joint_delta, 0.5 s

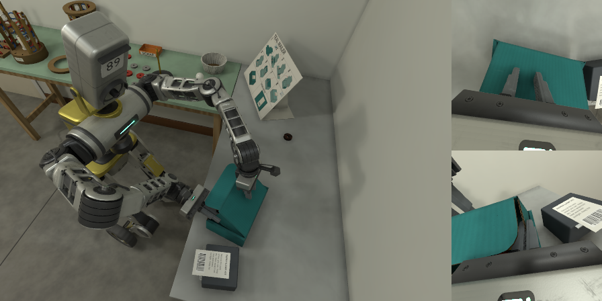R joints 114 16 -136 120 -163 84 137, 534 -91 111, 97 -3 -23, -4 -100 -5, 2. L joints 109 5 -109 53 -73 80 46, 595 42 140, 21 0 -98, 1 -100 0, 30. Torso joints 279. Base. Camera 656 -396 907, -23 57 -79, 89 45 7

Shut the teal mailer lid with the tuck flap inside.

R500500500501498500501528 L499501499503499498504500 B500500500
